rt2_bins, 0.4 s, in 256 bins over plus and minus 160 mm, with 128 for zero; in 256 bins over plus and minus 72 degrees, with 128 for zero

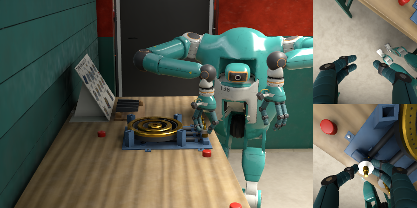R 389 -83 61, 0 0 -100, -46 -89 0, 26, tips 0 -22 144, 12 21 146, -12 22 146. L 461 179 136, 0 0 -100, -67 -74 0, 38, tips 0 28 145, 12 -27 147, -12 -27 146. Base. Camera 1945 223 628, -91 -30 -28, -32 95 0

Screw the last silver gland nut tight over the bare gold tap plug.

0 129 127 129 129 128 50 232 128 123 130 128 132 131 128 133 131 128 128 128 128 128 128 178 128 128 128 128 128 128 128 128 128 128 128 128
